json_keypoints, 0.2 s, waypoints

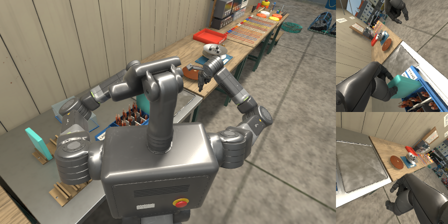R 524 -299 1121, 0 0 -100, 98 -18 0, 14, tips 15 27 124, 15 67 125, 6 44 74, -10 40 66, -21 39 59. L 504 -13 1110, 16 14 -98, -71 71 -2, 6, tips 15 -33 124, 15 -64 125, 7 -45 63, -10 -43 56, -22 -42 51. Base. Camera -325 55 1753, 72 -16 -68, -15 -99 7
{"right": {"points": [524.3, -299.2, 1240.5, 507.6, -295.9, 1120.5, 541.1, -301.9, 1120.5], "thumb": [14.6, 26.8, 124.0], "index": [15.4, 67.4, 125.2], "middle": [6.2, 44.1, 73.7], "ring": [-10.0, 39.9, 66.0], "little": [-21.0, 39.3, 59.1]}, "left": {"points": [484.2, -30.2, 1226.9, 494.6, -4.2, 1109.5, 513.1, -22.7, 1110.0], "thumb": [14.9, -33.3, 123.7], "index": [15.1, -63.7, 125.0], "middle": [6.7, -45.3, 62.7], "ring": [-10.0, -43.2, 55.7], "little": [-21.8, -41.8, 51.0]}, "base": [0.0, 0.0, 0.000]}

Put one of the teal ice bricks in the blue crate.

{"right": {"points": [524.2, -299.1, 1240.6, 507.6, -295.8, 1120.7, 540.9, -301.7, 1120.6], "thumb": [14.7, 26.7, 124.0], "index": [14.8, 66.7, 125.1], "middle": [6.2, 44.1, 73.8], "ring": [-10.1, 39.8, 66.0], "little": [-20.6, 39.4, 59.1]}, "left": {"points": [484.1, -29.4, 1222.7, 497.0, -5.4, 1105.4, 511.1, -19.5, 1105.7], "thumb": [17.0, -61.4, 111.6], "index": [21.1, -32.9, 111.0], "middle": [6.7, -44.6, 62.4], "ring": [-10.1, -43.5, 55.5], "little": [-21.3, -41.3, 51.4]}, "base": [0.0, -0.2, 0.000]}
